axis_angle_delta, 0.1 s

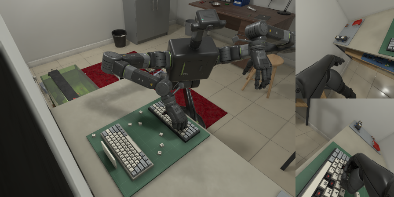R 520 -179 34, 0 0 -100, 86 51 0, 0, tips 18 36 106, 19 55 108, 6 43 74, -10 40 66, -22 39 59. L 458 172 243, 0 0 -100, -100 0 0, 96, tips 15 12 123, 21 -106 124, 4 -106 125, -13 -107 122, -28 -104 102. Base. Camera 1112 -401 754, -75 9 -65, 13 99 -2

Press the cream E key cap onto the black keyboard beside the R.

right position: -0.1 0.1 -1.2; gripper: 0.0; thumb: 0.0 0.2 0.0; index: 0.0 -0.4 0.0; middle: 0.0 0.0 0.0; ring: -0.1 0.0 0.0; little: 0.0 0.0 0.0
left position: 0.0 0.0 0.0; rotation: 0.49 -0.87 0.04 0.1
base: 0.0 0.0 0.0
